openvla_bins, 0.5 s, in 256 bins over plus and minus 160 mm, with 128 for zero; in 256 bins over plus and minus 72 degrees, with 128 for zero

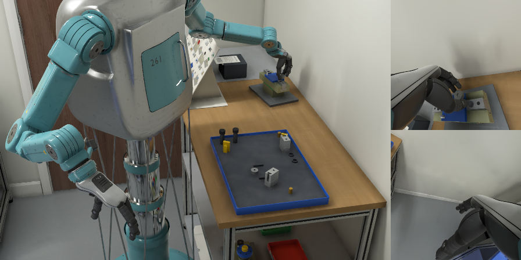R -188 217 1176, 1 85 52, 86 26 -44, 96, tips 15 -12 123, 21 106 124, 4 106 125. L 374 -237 2174, 1 85 52, -66 40 -64, 29, tips 17 -25 125, 24 -69 126, 6 -69 125. Base. Camera 1888, -1 -85 -52

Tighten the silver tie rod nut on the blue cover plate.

128 128 128 128 128 128 255 128 128 128 128 128 128 128 128 128 128 128 128 128 128 128 40 128 123 128 127 134 128 128 134 128 128 128 128
